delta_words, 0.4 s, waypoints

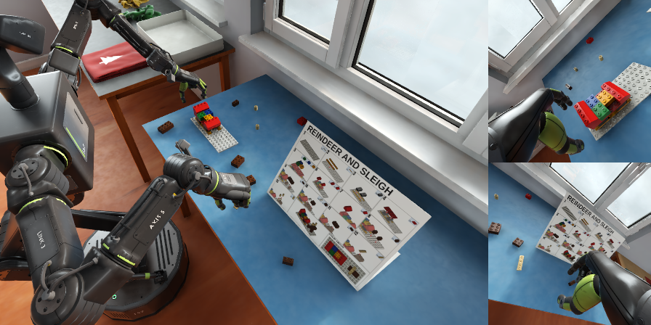R -43 652 430, 0 100 0, 92 1 39, 28, tips 15 16 124, 15 76 126, 6 43 74, -10 41 66, -21 39 60. L -235 764 1040, 1 100 0, -91 1 -41, 70, tips 14 -4 125, 24 -89 126, 6 -89 126, -10 -41 61, -22 -39 56. Base. Camera 875, -2 75 66, 100 2 0

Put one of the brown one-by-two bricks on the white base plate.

R right 94 down 93 near 49 cw 27 tipright 1 close 1t499501500i500501500m500500500r500500500l500500500 L left 57 up 19 away 30 cw 27 close 1t500500500i500500500m500500500r500500505l501500503 B500500500
